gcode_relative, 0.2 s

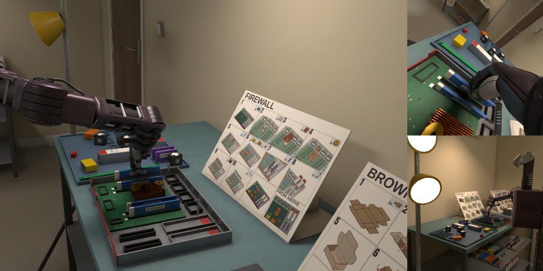R 323 -443 63, 0 1 -100, 47 88 1, 1, tips 12 33 105, 21 46 105, 5 47 106, -9 36 47, -18 35 43. Base. Camera -373 -1228 554, 74 58 -34, 63 -78 4

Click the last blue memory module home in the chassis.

G91 G1 X0.0 Y-0.3 Z-3.3 A0.0 B0.0 C0.0 S0.0
